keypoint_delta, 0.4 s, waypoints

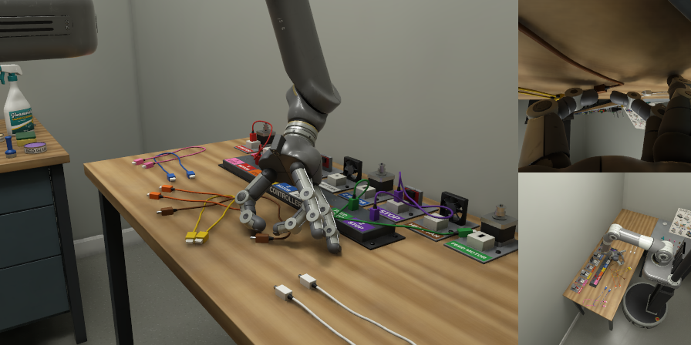R 12 359 770, -32 70 -64, 83 -12 -55, 18, tips 0 -23 158, 30 110 168, 0 19 160, -30 108 170. Base. Camera 378, 0 31 95, 100 1 0

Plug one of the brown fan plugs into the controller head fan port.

R501497499494500504501500498t500500499i500516488m500501500r500516487 B500500500
